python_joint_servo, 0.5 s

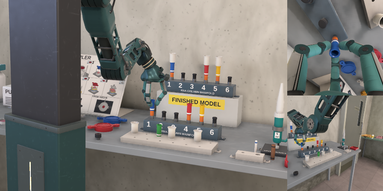R joints -21 33 75 -37 -89 -120, 572 121 120, 1 -1 -100, -71 70 -1, 19, tips 0 -19 152, 15 9 151, -14 8 151. Torso joints 787. Base. Camera -1019 -1038 551, 78 59 -20, 61 -79 3
arm.servo_j([-0.374, 0.567, 1.317, -0.638, -1.554, -2.093])
arm.gripper.move(0.019)
arm.move_thumb(0.000, -0.019, 0.152)
arm.move_index(0.015, 0.009, 0.151)
arm.move_middle(-0.014, 0.008, 0.151)
torso.move(0.787)
base.move(0.000, 0.000, 0.000)

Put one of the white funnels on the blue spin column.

arm.servo_j([-0.377, 0.564, 1.415, -0.641, -1.632, -2.147])
arm.gripper.move(0.042)
arm.move_thumb(0.000, -0.030, 0.153)
arm.move_index(0.025, 0.014, 0.152)
arm.move_middle(-0.026, 0.015, 0.152)
